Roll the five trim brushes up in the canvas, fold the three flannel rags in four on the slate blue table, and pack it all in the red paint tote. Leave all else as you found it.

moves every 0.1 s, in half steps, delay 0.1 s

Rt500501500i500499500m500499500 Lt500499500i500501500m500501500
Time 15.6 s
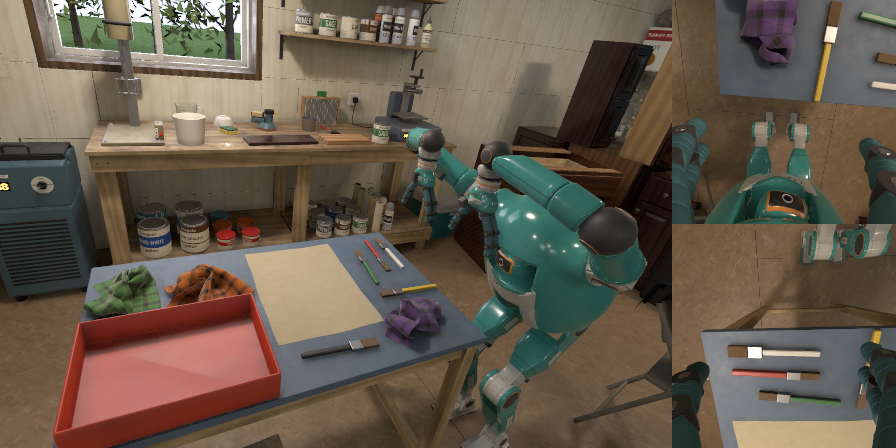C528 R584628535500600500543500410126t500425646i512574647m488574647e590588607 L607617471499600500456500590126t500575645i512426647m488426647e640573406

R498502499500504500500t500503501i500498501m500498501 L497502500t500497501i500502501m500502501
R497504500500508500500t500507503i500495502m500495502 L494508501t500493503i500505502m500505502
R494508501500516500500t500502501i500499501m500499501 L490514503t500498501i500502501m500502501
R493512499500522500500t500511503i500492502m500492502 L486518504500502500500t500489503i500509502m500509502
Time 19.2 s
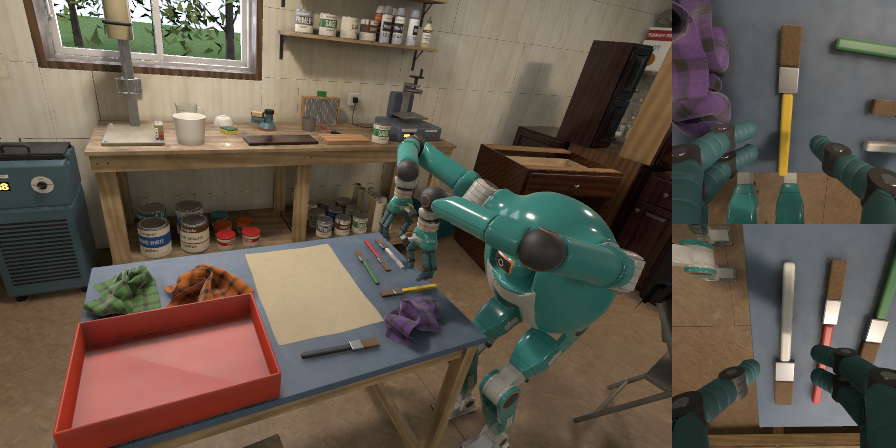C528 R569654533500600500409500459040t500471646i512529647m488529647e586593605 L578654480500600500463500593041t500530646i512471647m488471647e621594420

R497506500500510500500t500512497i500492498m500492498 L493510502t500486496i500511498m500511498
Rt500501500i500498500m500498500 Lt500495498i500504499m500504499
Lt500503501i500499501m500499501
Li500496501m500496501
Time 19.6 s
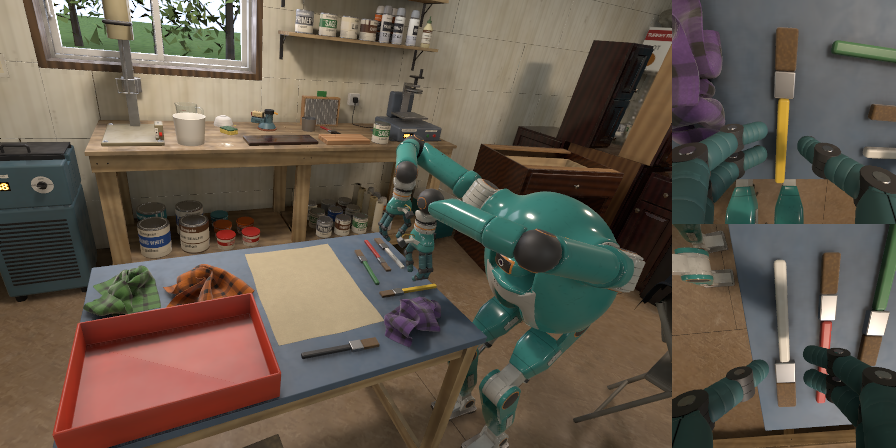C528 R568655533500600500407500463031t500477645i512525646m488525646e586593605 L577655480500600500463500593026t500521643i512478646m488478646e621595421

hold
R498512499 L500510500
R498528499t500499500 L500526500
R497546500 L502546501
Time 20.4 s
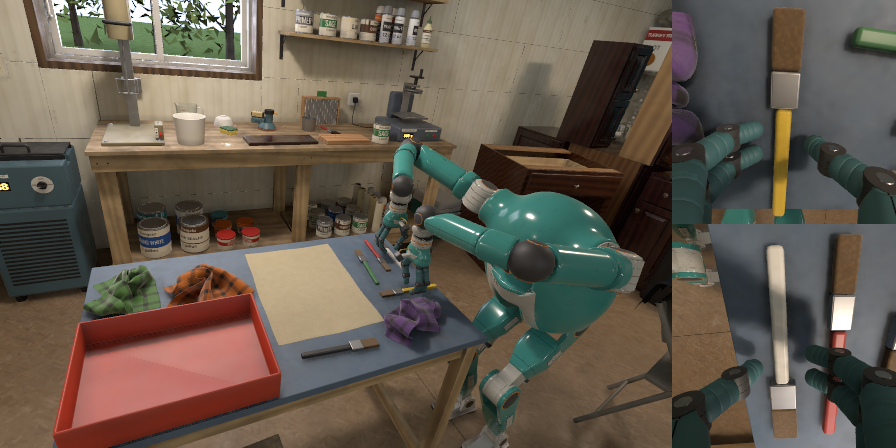C528 R568668533500600500407500463036t500473646i512526647m488526647e585596604 L577668480500600500463500593036t500527646i512474646m488474646e619601420

R500514500 L500514500
R500508500 L500512500t500501500
hold
hold
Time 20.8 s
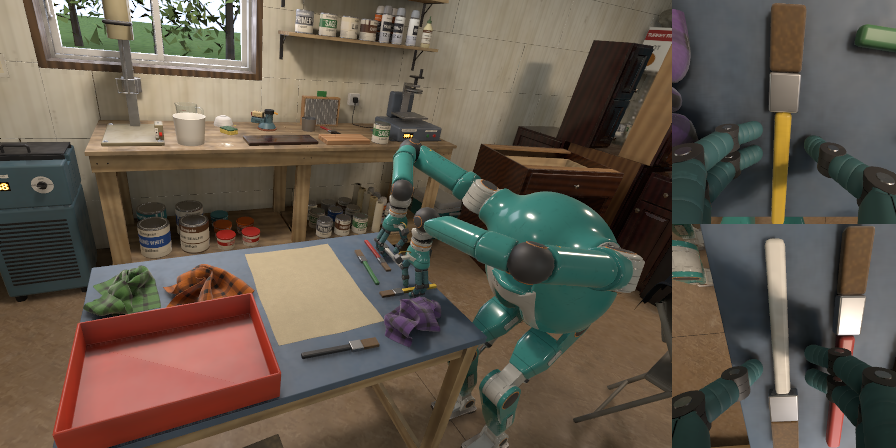C528 R568670533500600500407500463036t500473646i512526647m488526647e584597604 L577669480500600500463500593036t500526645i512474646m488474646e619603420

Rt500506500i500495500m500495500 Lt500496501i500504501m500504501
hold
Ri500495500m500495500 Lm500505500
Rt500506500i500495500m500495500 Lt500494500i500506500m500506500
Rt500506500i500495500m500495500 Lt500493500i500506500m500506500
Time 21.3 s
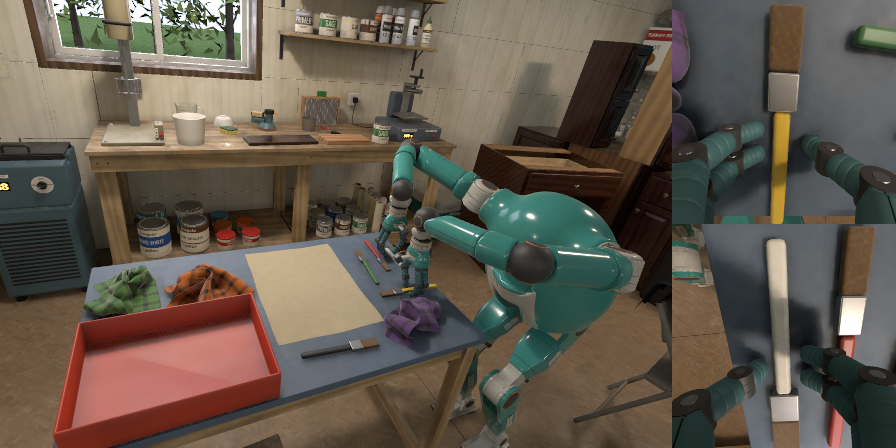C528 R568670533500600500407500463026t500478646i512521647m488521647e584597604 L577669480500600500463500593032t500525646i512475647m488477647e619602420

Rt500506500i500495500m500495500 Lt500493499m500505500
Rt500506500i500495500m500495500 Lt500493499i500506500m500506500
Rt500506500i500495500m500495500 Lt500493499i500506500m500506500
Rt500506500i500495500m500494500 Lt500494500i500505500m500505500
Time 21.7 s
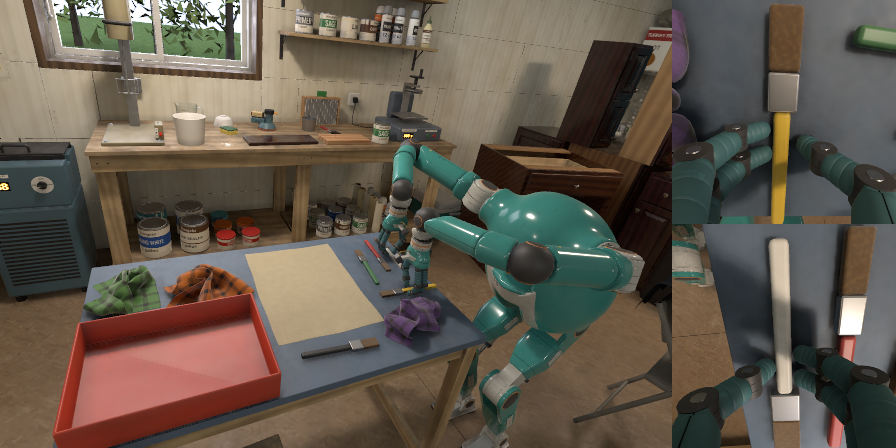C528 R568670533500600500407500463013t500485646i512515647m488515647e584597604 L577669480500600500463500593020t500519646i512481647m488483647e619603420

Rt500501500i500499500m500497500 Lt500495500i500505500m500506500
Rt500504498i500497499m500497499 Lt500495500i500506500m500506500
Rt500508496i500495497m500495497 Lt500499500i500505500m500501500
Rt500511495i500493497m500494497 Li500501500m500502500
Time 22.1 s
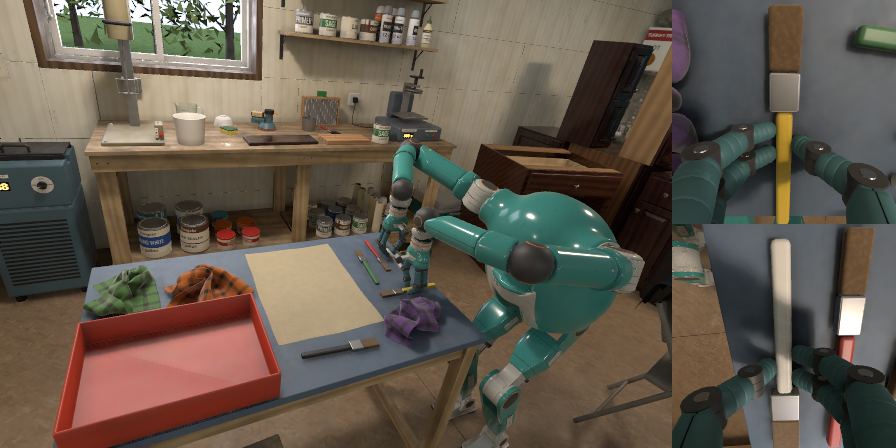C528 R568670533500600500407500463011t500486646i512514647m488513647e584597604 L577669480500600500463500593012t500515646i512486647m488486647e619602420

R497502500t500510496m500494497 Lt500495498i500503498m500504498
Rm500493498 Lt500492497i500505498m500506498
Lt500490496i500507497m500508497
L501512498i500506498m500507498
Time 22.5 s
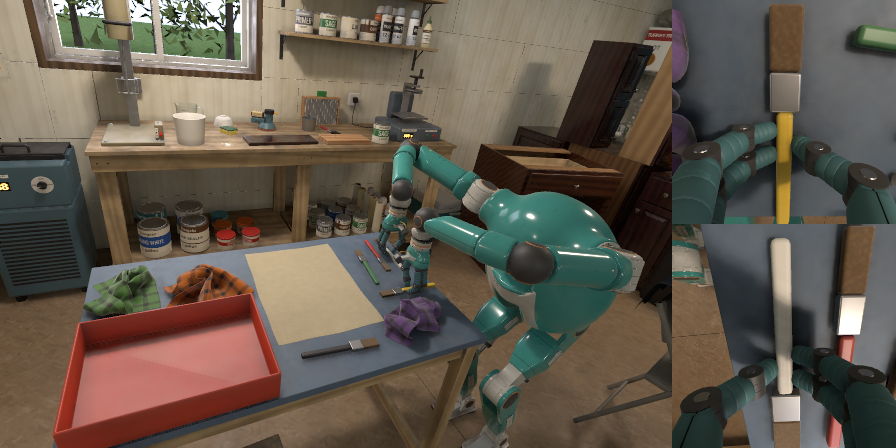C528 R568670533500600500407500463009t500487645i512514646m488513647e584597604 L577669480500600500463500593010t500514645i512486646m488487646e619603420

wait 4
R498502499
hold
hold
R498482499e504488501 L501500498
R498460499 L501486498
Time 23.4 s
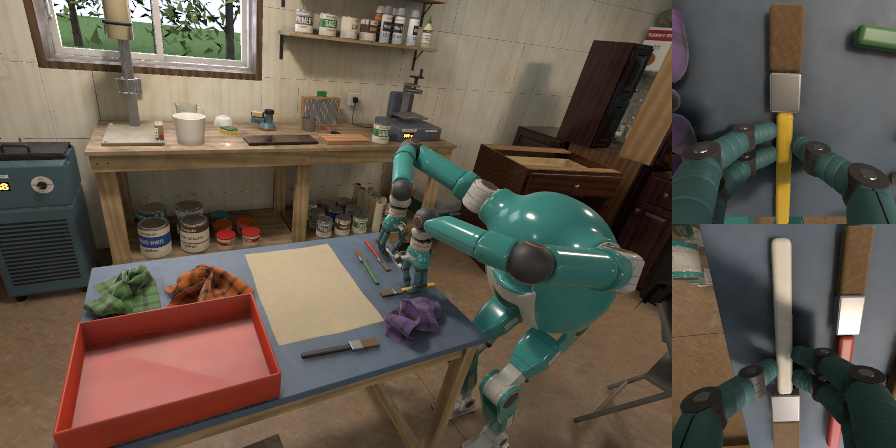C528 R568670533500600500407500463009t500487645i512514646m488513647e584597604 L577669480500600500463500593010t500514645i512487646m488487646e619603420

R498434499 L501466498
R501420496 L500450500
R495420478 L500446500
R485436460500496500500 L498446499
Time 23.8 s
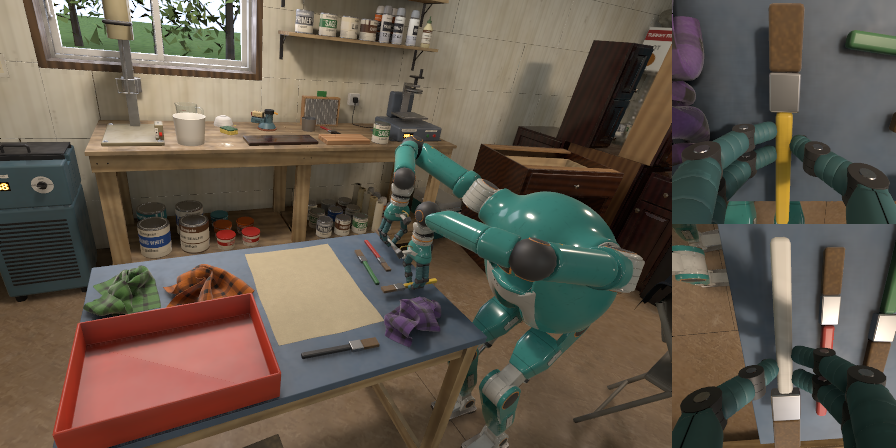C528 R567658533500600500407500463009t500487645i512514646m488513647e586594605 L577663480500600500463500593010t500513645i512486646m488487647e620599420

R487462459500482500500 L498446496
R489486469501468498500 L499448492
R489498469500462500500 L501454483
R487502459500462500500 L500460472
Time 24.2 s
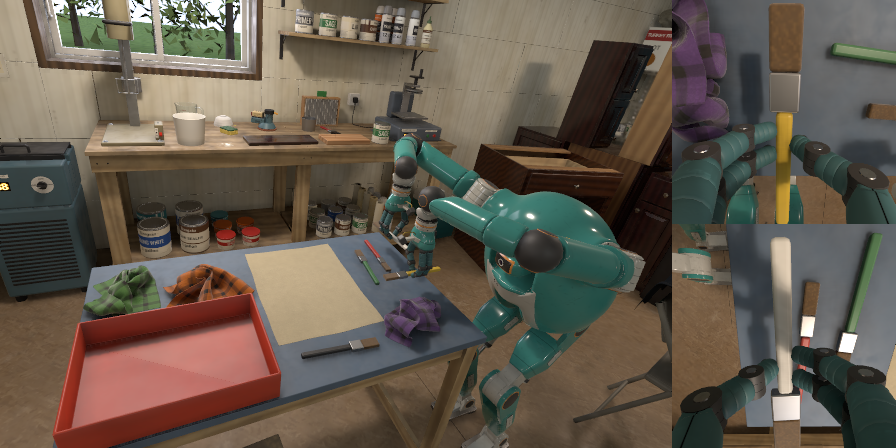C528 R565649525500600500412500452009t500487645i512514646m488513647e581591597 L577651479500600500463500593010t500513645i512486646m488487647e621594420

R483500448500464500500e474486452 L499472459
R479500443500464500500 L501484450500498500500
R480500441500464500500 L501494447
R482500442500464500500 L499500446e520494465
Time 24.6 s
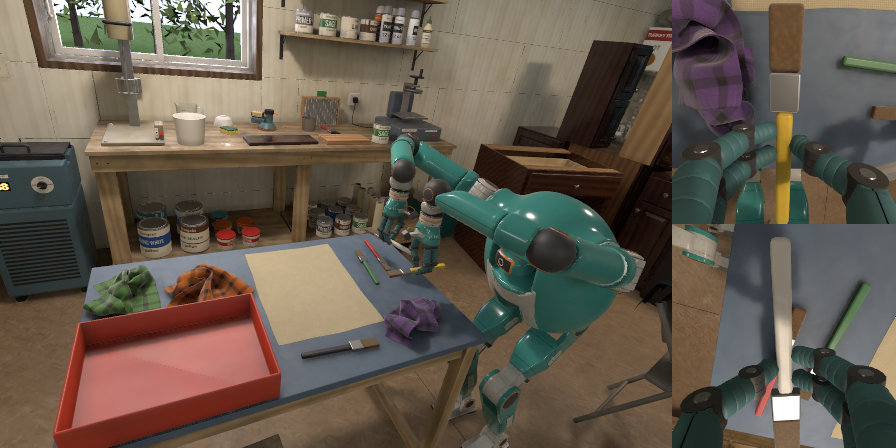C528 R561649514500600500429500429009t500487645i512514646m488513647e576588587 L577645471500600500463500593010t500513645i512486646m488487647e624591414

R481500444499464502500 L499500446e520498465
R479500443499462502500t500508497m500492497 L501500447500498500500e520502465
R480500441500462500500 L501502447
R480500441500464500500 L499500446
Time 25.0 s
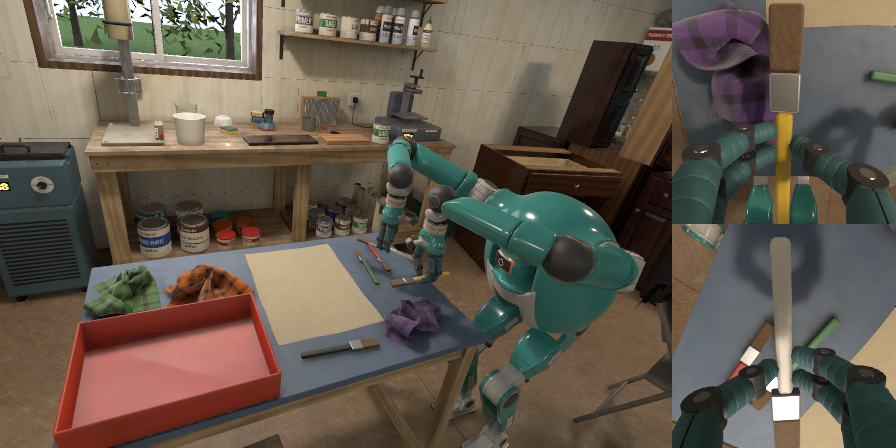C528 R557649502500600500451500413009t500487645i512514646m488513647e571589575 L578645460500600500462500593010t500513645i512486646m488487647e629591407

R482500442500464500500 L499500446500498500500
R482500442500464500500 L501500447
R480500441499464502500 L502500446
R480500441499462502500 L502500446498498499500
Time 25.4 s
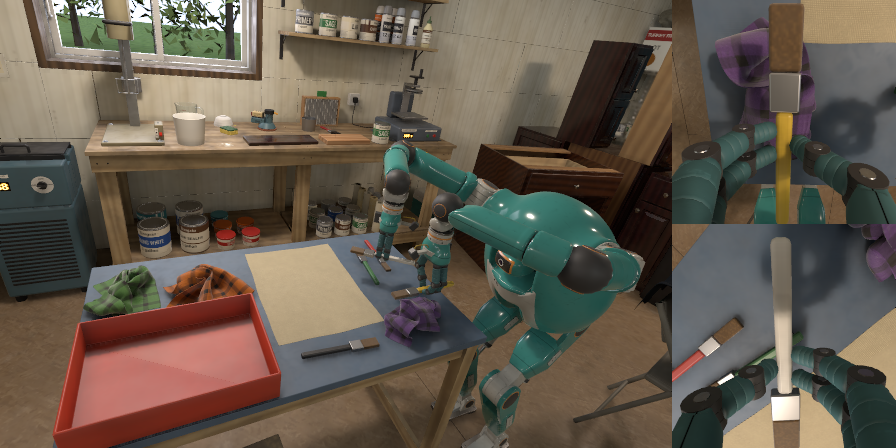C528 R553649489500600500477501403009t500487645i512514646m488513647e567590562 L578645448500600500461500592010t500513645i512486646m488487647e634592400

R481500444500462500500e496504441 L501500447
R481500444500464500500e499504440 L499500446t500492498m500508497
R480498441499464502500e500508439 L499500446
R482500442500464500500e503510438 L501500447
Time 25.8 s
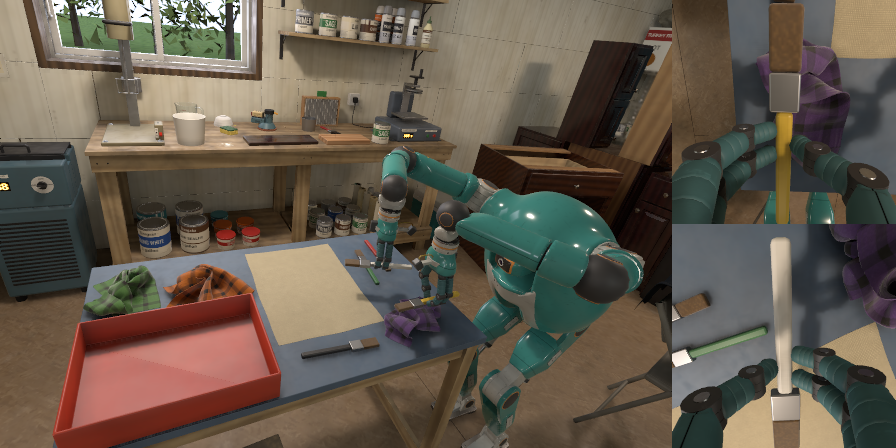C528 R549649476500600500505500400009t500487645i512514646m488513647e566591549 L578645436500600500460500592010t500513645i512486646m488487647e638593394

R482500442500462500500e505510435 L501500447500498500500
R481500444500464500500e510510436 L501500447
R485500455499470502500 L501500457
R489500469499480502500 L501500470
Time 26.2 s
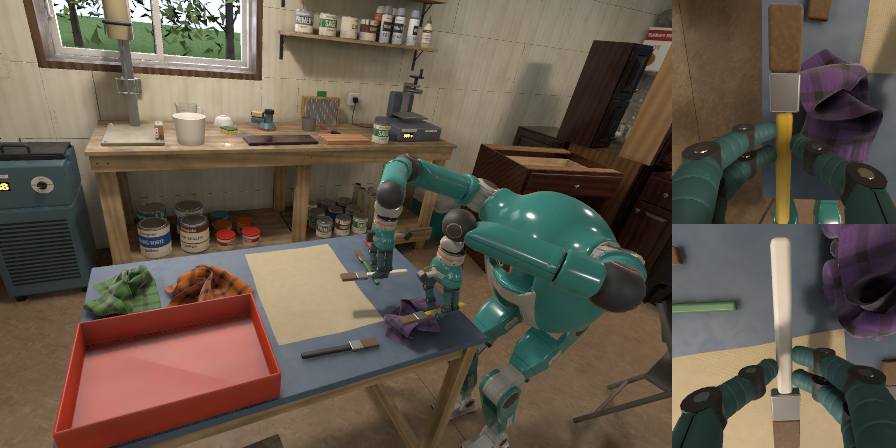C528 R544649463500600500534500406009t500487645i512514646m488513647e568594532 L579645424500600500459500591010t500513646i512486646m488487647e643594389

R495498483499490502500 L501500486
L501500496
hold
R500500500500500500500
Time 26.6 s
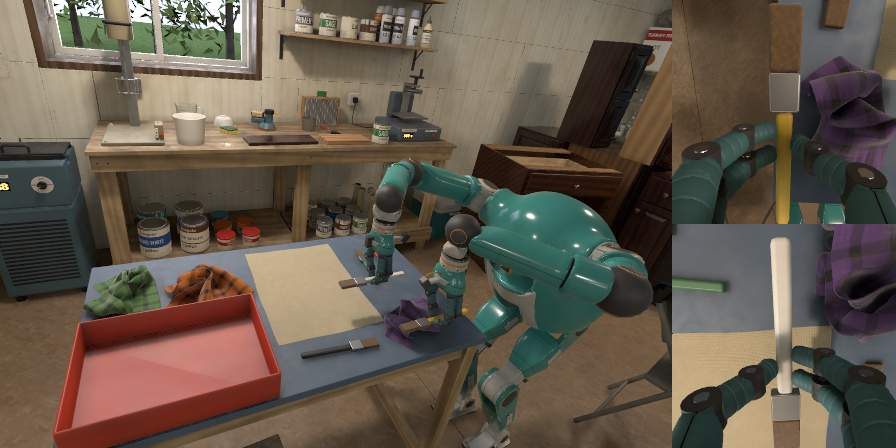C528 R543649460500600500541500409009t500487645i512514646m488513647e569595530 L579645421500600500459500591010t500513646i512486646m488487647e644594388

hold
R500500500
B501497500
B503493500
B506488500
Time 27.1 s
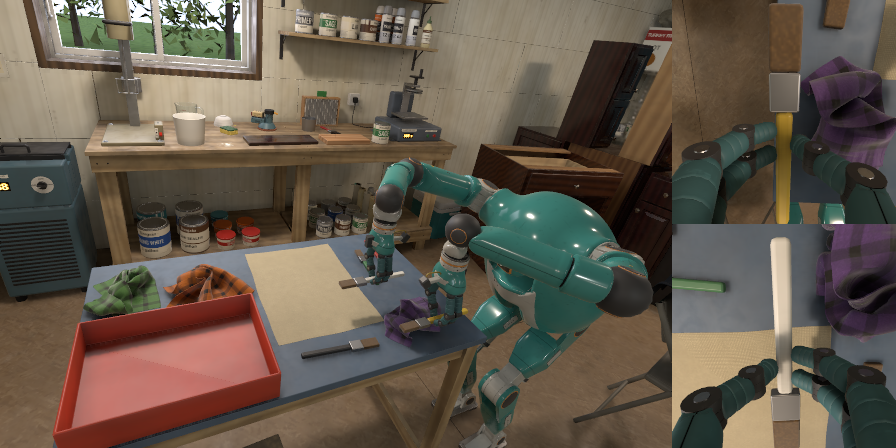C528 R543649460500600500541500409009t500487645i512514646m488513647e568595530 L579645421500600500459500591010t500513646i512486646m488487647e644594388

B509483500
B511478500
B512474500
R499500502 L499500502 B514470500
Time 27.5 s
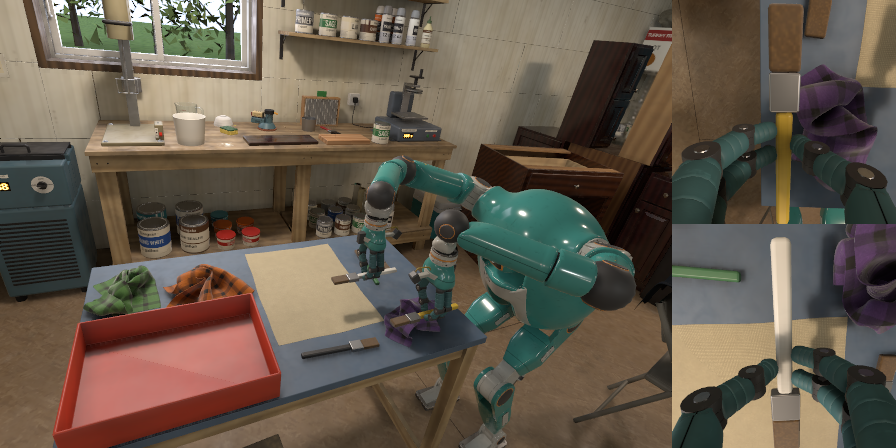C528 R536649465500600500541500409009t500487645i512514646m488513647e560595537 L571645427500600500459500591010t500513646i512486646m488487647e635594395

B516468500
B517466500
B517464500
B518463500
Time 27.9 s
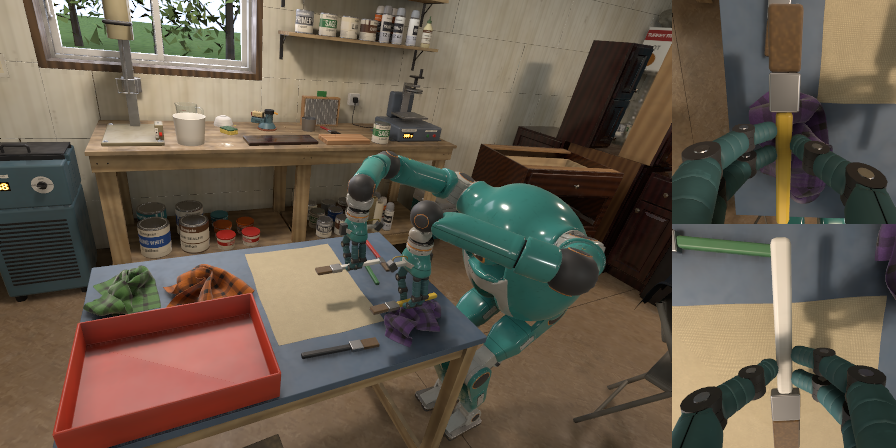C528 R525649474500600500541500409009t500487645i512514646m488513647e551595544 L560645435500600500459500591010t500513646i512486646m488487647e626594402

B518463500
B517463500
B517465500
B516467500
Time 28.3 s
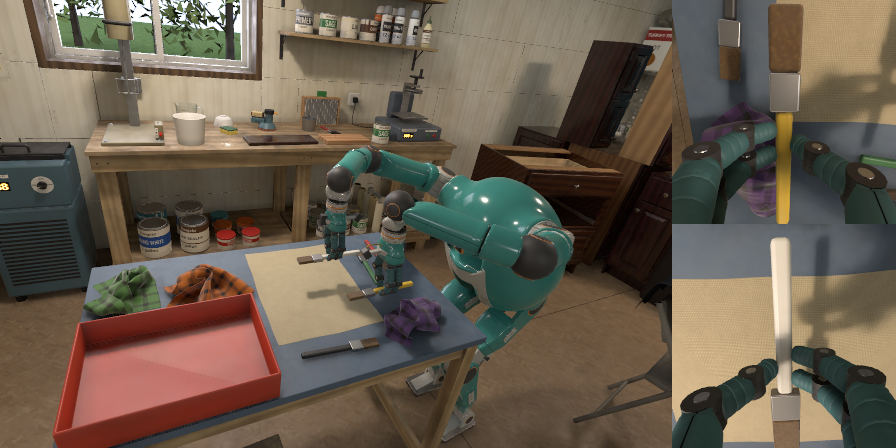C528 R511649485500600500541500409009t500487645i512514646m488513647e537595555 L546645446500600500459500591010t500513646i512486646m488487647e612594414

B515469500
B513472501
B511477501
B509481500
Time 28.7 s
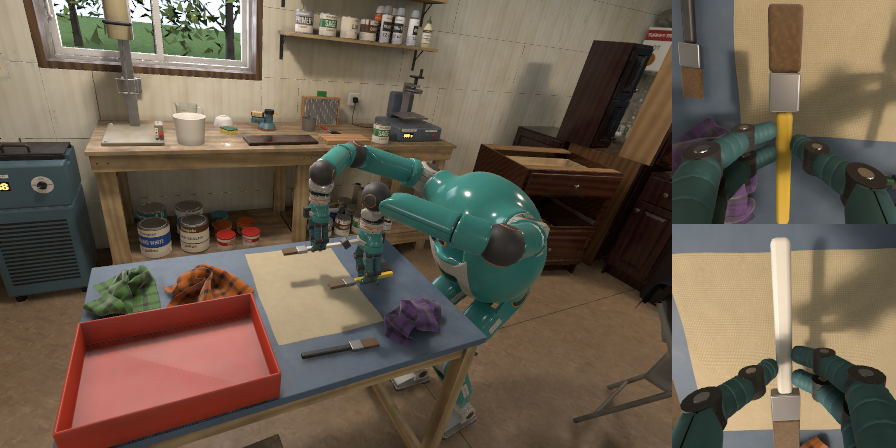C528 R498649495500600500541500409009t500487645i512514646m488513647e523595566 L533645457500600500459500591010t500513646i512486646m488487647e598594425

B507486500
B505490500
Rm500491496
hold
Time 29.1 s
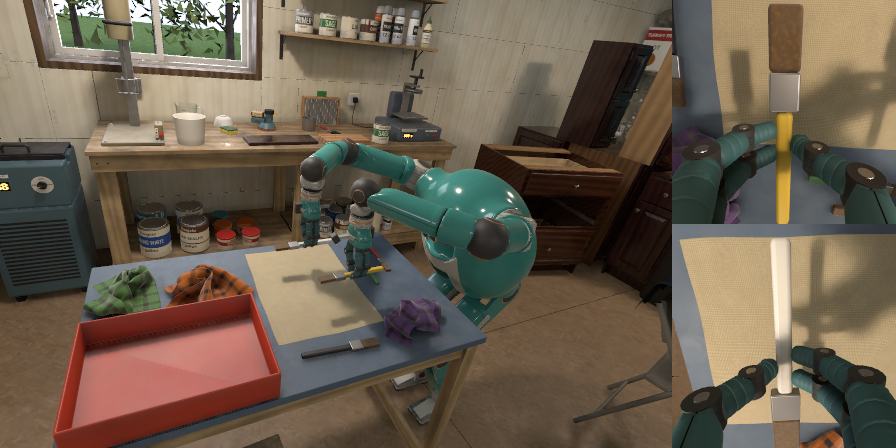C528 R493649499500600500541500409009t500487645i512514646m488513647e519595569 L529645460500600500459500591010t500513646i512486646m488487647e594594427

hold
R498514496
R493534492
R490556487
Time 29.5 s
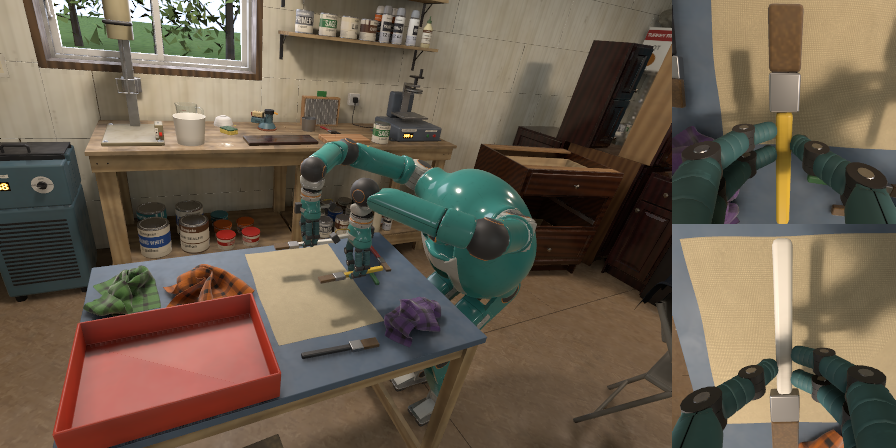C528 R493650499500600500541500409009t500487646i512514646m488513646e519595569 L529645460500600500459500591010t500513646i512486646m488487647e594594428

R489566481
R491562485
R495550491
R497536495
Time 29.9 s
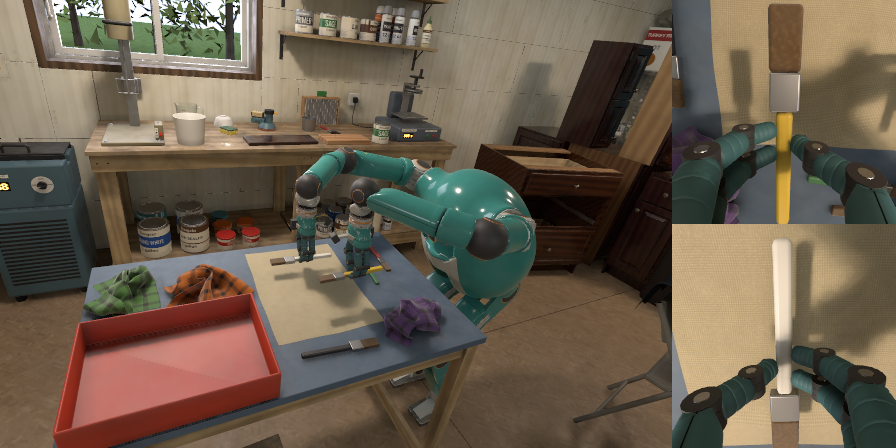C528 R491662496500600500541500409009t500487646i512514646m488513646e518603565 L529645460500600500459500591010t500513646i512486646m488487647e594594428

R498526499
R500518500
R500512500e500498497 Lt500491496
R500506500
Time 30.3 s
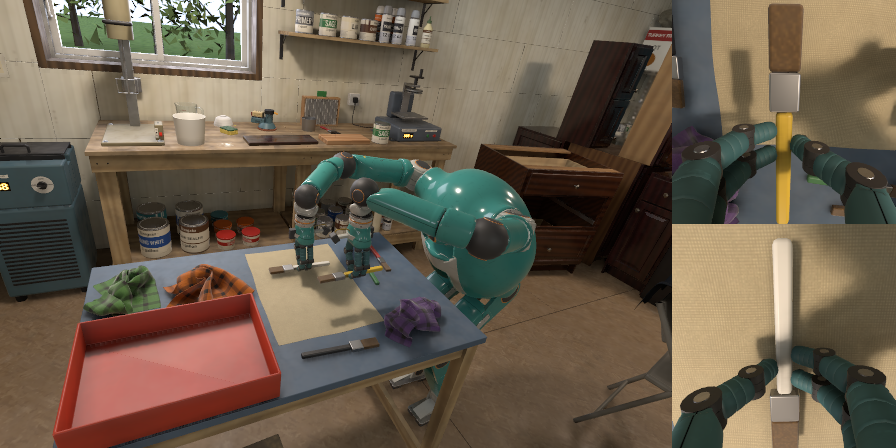C528 R491669495500600500541500409009t500487646i512514646m488513646e518606565 L529645460500600500459500591010t500513646i512486646m488487647e594594428

hold
hold
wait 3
R499498502
hold
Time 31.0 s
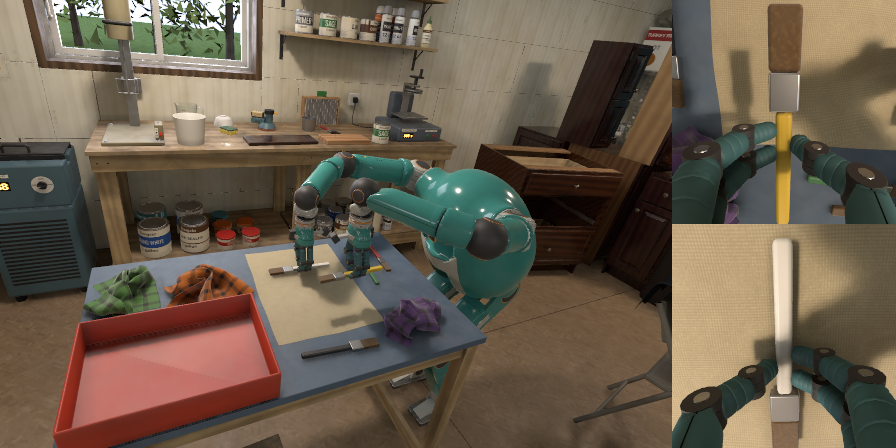C528 R491670495500600500541500409009t500487646i512514646m488513646e518606565 L529645460500600500459500591010t500513645i512486646m488487647e594594428

hold
hold
R500498500t500504499i500497499m500496499
R500496500t500499500i500499500m500499500
Rt500499500i500502500m500502500
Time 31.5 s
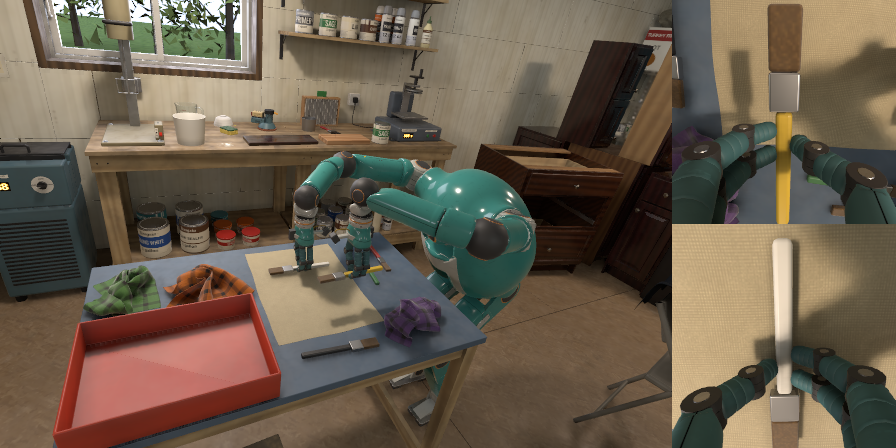C528 R491669495500600500541500409010t500486646i512514646m488513646e518605565 L529645460500600500459500591010t500513645i512486646m488487647e594594428

Rt500498500i500503500m500503500
Rt500497500i500504500m500504500
Rt500492500i500508500m500508500
Ri500506500
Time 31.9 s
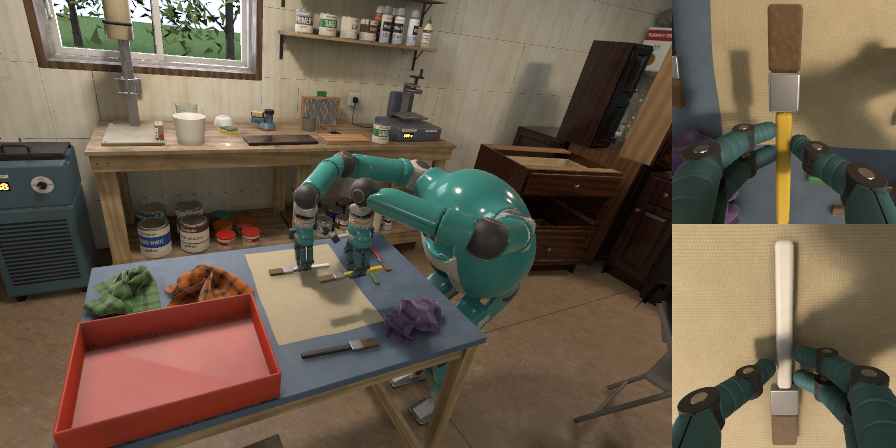C528 R491669495500600500541500409015t500484646i512517647m488516647e518605565 L529645460500600500459500591010t500513645i512486646m488487647e594594428

hold
Ri500502500
Rt500499499
R500496500t500499499i500501500m500501500
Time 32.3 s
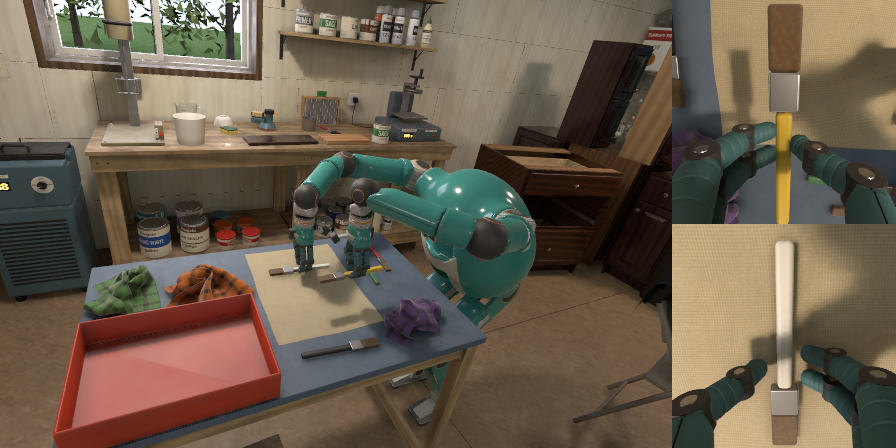C528 R491669495500600500541500409028t500477646i512523647m488522647e518605565 L529645460500600500459500591010t500513645i512486646m488487647e594594428

R500482500m500501500
R503462500t500498500i500502500m500502500
R509442505
R517432508500502500500
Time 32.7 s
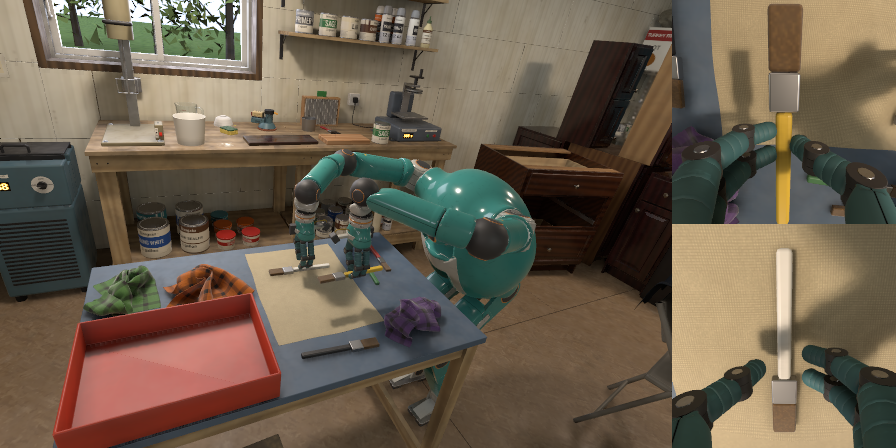C528 R491663495500600500541500409031t500475645i512524647m488524647e518603565 L529645460500600500459500591010t500513645i512486646m488487647e594594428

R524450511500512500500
R530478514501522498500
R533496516501530498500e497482523
R535498517500534500500
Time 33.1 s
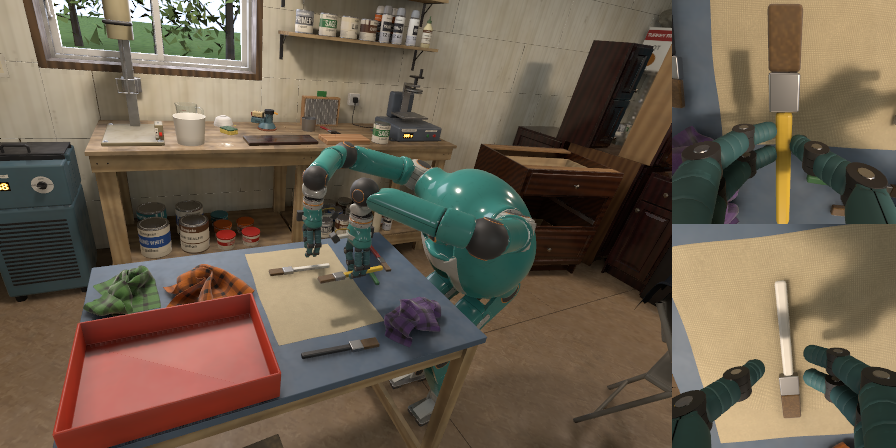C528 R498655499500600500527500404033t500475645i512525647m488524647e518597570 L529645460500600500459500591010t500513645i512486646m488487647e594594428

R542498521500534500500
R547502522500534500500
R548502523500536500500
R548500523500536500500
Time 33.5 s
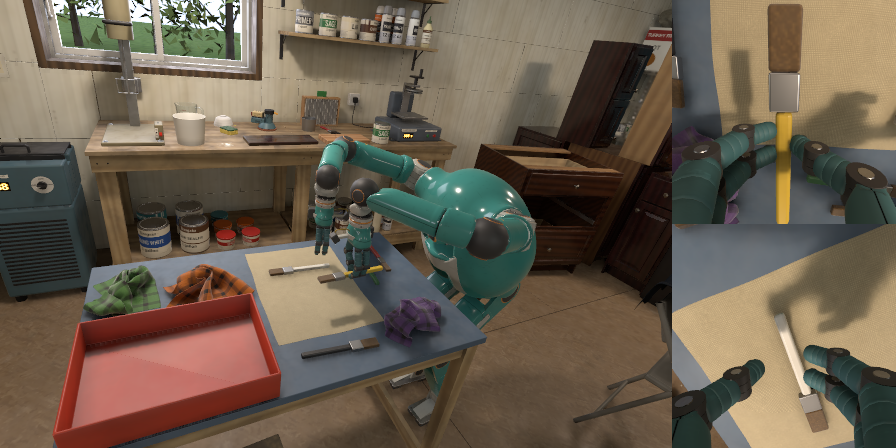C528 R507655503500600500501500400033t500475645i512525647m488524647e517594577 L529645460500600500459500591010t500513645i512486646m488487647e594594428

R548500523500536500500
R547500522500536500500e503482522
R548500523501534498500e505478519
R548500523501534498500
